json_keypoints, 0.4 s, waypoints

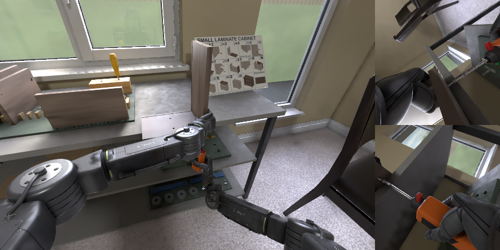R 626 -198 578, 70 62 35, 64 -77 8, 25, tips 12 11 105, 17 55 106, 4 43 100, -11 41 96, -24 48 90. L 618 -211 765, 98 -1 -19, 1 100 -1, 9, tips 7 -26 104, 17 -47 105, 8 -48 105, -10 -48 102, -25 -48 93. Base. Head -16 34. Camera 136 -24 1086, 80 -22 -56, -27 -96 0
{"right": {"points": [541.9, -271.8, 535.7, 611.8, -180.2, 575.8, 640.7, -214.9, 579.4], "thumb": [12.1, 11.3, 105.3], "index": [16.8, 55.3, 106.4], "middle": [4.0, 43.2, 99.8], "ring": [-10.7, 41.2, 96.2], "little": [-24.3, 48.3, 89.7]}, "left": {"points": [499.7, -210.0, 788.3, 617.6, -196.2, 765.3, 617.5, -225.3, 765.5], "thumb": [7.5, -25.7, 103.5], "index": [17.1, -47.1, 104.8], "middle": [7.6, -47.9, 104.6], "ring": [-9.9, -48.3, 102.3], "little": [-25.3, -47.9, 92.5]}, "base": [0.0, 0.0, 0.000], "head": [-0.273, 0.592]}

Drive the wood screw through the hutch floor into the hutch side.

{"right": {"points": [543.5, -272.5, 542.1, 618.6, -186.5, 581.9, 637.5, -209.2, 584.4], "thumb": [9.9, 34.3, 103.4], "index": [16.8, 39.5, 102.0], "middle": [4.1, 32.0, 92.6], "ring": [-8.2, 33.1, 91.5], "little": [-19.8, 40.9, 87.3]}, "left": {"points": [501.4, -210.1, 778.6, 618.7, -200.2, 753.0, 618.7, -220.2, 753.1], "thumb": [21.8, -73.4, 68.3], "index": [15.8, -20.2, 88.2], "middle": [4.5, -34.2, 97.0], "ring": [-9.2, -40.5, 99.2], "little": [-22.5, -43.7, 91.2]}, "base": [0.0, 0.1, 0.000]}
